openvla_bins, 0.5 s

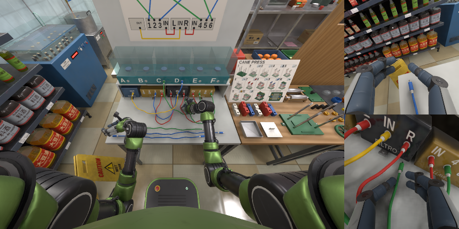R 115 -83 866, -7 -34 94, 85 -51 -12, 19, tips 0 -20 146, 12 16 147, -12 16 146. L -364 79 649, -94 20 28, 14 -53 84, 26, tips 0 22 146, 12 -21 147, -12 -21 147. Base. Head 0 55. Camera 1503, 0 -57 -82

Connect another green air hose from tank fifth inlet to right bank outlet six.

126 115 136 158 117 142 55 128 130 128 128 128 128 128 128 128 128 128 128 128 128 128 52 128 128 128 128 128 128 128 128 128 128 128 128 128 128
